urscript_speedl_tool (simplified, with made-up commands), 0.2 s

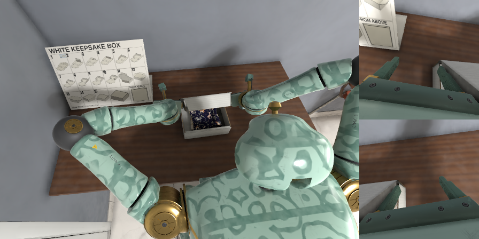R 244 682 521, -9 71 70, 98 -7 20, 97. L -71 682 480, -7 72 69, 100 7 3, 98. Base. Camera 764, -2 87 50, 100 2 0

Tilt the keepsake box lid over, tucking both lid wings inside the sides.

right: speedl(in_tool([0.022, 0.001, -0.010, -0.01, -0.01, -0.17]), a=5)
right: rq_move(28)
left: speedl(in_tool([0.023, -0.003, -0.009, 0.01, 0.00, 0.17]), a=5)
left: rq_move(27)
set_base([0.000, 0.000, 0.00])
